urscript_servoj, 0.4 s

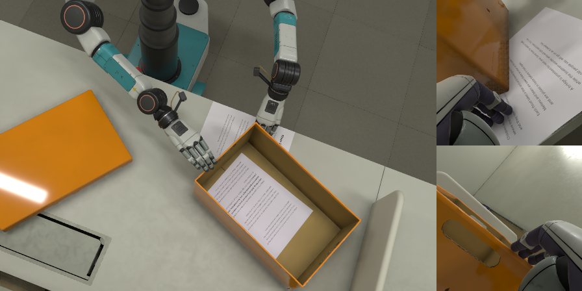R joints 61 -12 -83 55 5 -5 51, 544 374 876, 31 60 -74, 33 66 68, 93, tips 15 -10 122, 21 105 119, 4 107 123, -13 106 119, -28 102 98. L joints -25 34 38 109 54 -67 -18, 317 505 757, -7 1 -100, -100 0 7, 69, tips 15 -5 122, 21 -90 123, 4 -88 123, -12 -91 119, -28 -91 103. Torso joints 380. Camera 996 451 2278, -34 -3 -94, -35 93 9
servoj([1.0709, -0.2074, -1.4455, 0.9668, 0.0906, -0.0953, 0.8958]) # right
rq_move(0) # right
set_thumb([0.015, -0.010, 0.122]) # right
set_index([0.021, 0.105, 0.119]) # right
set_middle([0.004, 0.107, 0.123]) # right
set_ring([-0.013, 0.106, 0.119]) # right
set_little([-0.028, 0.102, 0.098]) # right
servoj([-0.4429, 0.6014, 0.6575, 1.9081, 0.9392, -1.1688, -0.3158]) # left
rq_move(67) # left
set_thumb([0.015, -0.005, 0.122]) # left
set_index([0.021, -0.090, 0.123]) # left
set_middle([0.004, -0.088, 0.123]) # left
set_ring([-0.012, -0.091, 0.119]) # left
set_little([-0.028, -0.091, 0.103]) # left
set_torso([0.380])

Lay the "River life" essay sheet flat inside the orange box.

servoj([1.0727, -0.2105, -1.4539, 0.9585, 0.0957, -0.0954, 0.8981]) # right
rq_move(19) # right
set_index([0.022, 0.102, 0.120]) # right
set_middle([0.005, 0.100, 0.124]) # right
set_ring([-0.013, 0.105, 0.119]) # right
servoj([-0.5476, 0.4541, 0.7451, 1.9153, 1.0716, -0.9750, -0.5365]) # left
rq_move(85) # left
set_index([0.021, -0.091, 0.123]) # left
set_middle([0.003, -0.094, 0.123]) # left
